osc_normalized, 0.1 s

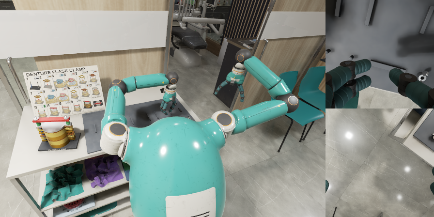R 324 -412 262, 0 0 -100, 67 74 0, 126, tips 0 -75 146, 12 74 147, -12 74 147. L 424 -86 103, -1 0 -100, 40 -92 0, 22, tips 0 20 146, 12 -19 147, -12 -18 146. Base. Camera -423 205 810, 76 -23 -61, -23 -97 8

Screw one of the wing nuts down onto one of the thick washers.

[0.000, 0.000, 0.000, 0.000, 0.000, 0.000, -1.00, 0.000, 0.000, 0.000, 0.000, 0.000, 0.000, 0.000, 0.000, 0.000, 0.017, -0.149, -0.043, -0.001, -0.001, -0.080, 0.65, 0.000, 0.000, 0.000, 0.000, 0.000, 0.000, 0.000, 0.000, 0.000, 0.000, 0.000, 0.000]
